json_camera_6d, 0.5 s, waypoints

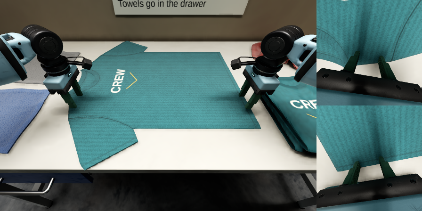R 316 -22 538, -1 68 74, 0 -74 68, 50. L -298 -24 538, 0 67 74, -1 74 -67, 50. Base. Head 0 48. Camera 1214, 0 -67 -74
{"right": {"position": [0.316, -0.022, 0.538], "rotation": [-1.000, -0.004, -0.005, -0.001, -0.737, 0.676], "gripper": 0.050}, "left": {"position": [-0.298, -0.024, 0.538], "rotation": [1.000, 0.011, -0.007, -0.013, 0.742, -0.670], "gripper": 0.050}, "base": [0.000, 0.000, 0.000], "head": [0.000, 0.837]}

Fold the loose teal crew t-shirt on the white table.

{"right": {"position": [0.316, -0.012, 0.549], "rotation": [-1.000, -0.005, -0.004, 0.001, -0.737, 0.676], "gripper": 0.050}, "left": {"position": [-0.298, -0.014, 0.550], "rotation": [1.000, 0.010, -0.006, -0.011, 0.742, -0.670], "gripper": 0.050}, "base": [0.000, 0.000, 0.000], "head": [0.000, 0.837]}
